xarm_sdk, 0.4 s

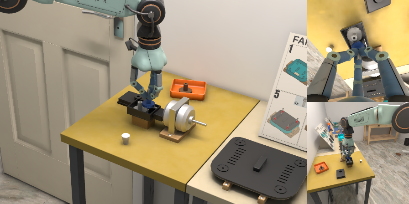R 446 494 956, -2 2 -100, 59 81 1, 2, tips 0 -8 146, 8 5 146, -8 5 146. Camera 1320 -379 1650, -60 62 -50, 70 71 3
arm.set_servo_cartesian([445.6, 493.7, 955.5, 179.6, -1.4, 144.0])
arm.set_gripper_position(12)
arm.move_thumb(0.0, -7.8, 146.1)
arm.move_index(8.5, 5.0, 146.1)
arm.move_middle(-8.0, 5.1, 145.7)

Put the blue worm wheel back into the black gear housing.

arm.set_servo_cartesian([445.6, 493.6, 946.1, 179.7, -1.4, 144.0])
arm.set_gripper_position(0)
arm.move_thumb(0.0, 5.4, 138.9)
arm.move_index(-7.6, -4.9, 135.1)
arm.move_middle(7.6, -4.3, 135.0)
